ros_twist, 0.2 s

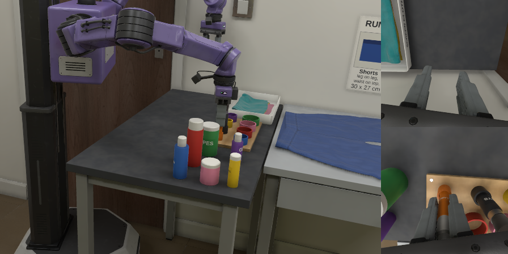R 523 -259 74, 0 0 -100, 6 100 0, 17. L 517 244 212, 0 0 -100, -88 47 0, 40. Base. Camera 368 -1539 517, 5 94 -34, 100 -2 7

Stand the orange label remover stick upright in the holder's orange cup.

right_twist: {linear: {x: 0.000, y: 0.000, z: -0.017}, angular: {x: 0.00, y: 0.00, z: 0.00}}
right_gripper: {position: 0.015}
left_twist: {linear: {x: 0.000, y: 0.000, z: 0.000}, angular: {x: 0.00, y: 0.00, z: 0.00}}
left_gripper: {position: 0.040}
cmd_vel: {linear: {x: 0.000, y: 0.000}, angular: {z: 0.00}}
